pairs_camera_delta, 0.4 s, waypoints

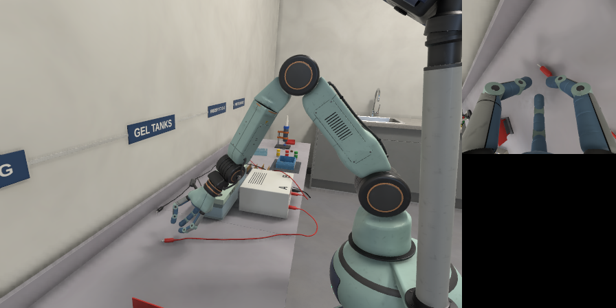R -170 232 851, -67 74 8, 73 64 26, 27, tips 0 -22 146, 19 10 147, -19 11 146. Base. Camera 542, 3 -96 -29

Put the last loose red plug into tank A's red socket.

position x=-32 y=+46 z=+14 rotation rx=+3.0 ry=+0.8 rz=-1.1 thumb thumb_x=+0 thumb_y=+0 thumb_z=+0 index index_x=+0 index_y=+0 index_z=+0 middle middle_x=+1 middle_y=-1 middle_z=+0 | base forward=+0 left=+0 turn_left=+0.0
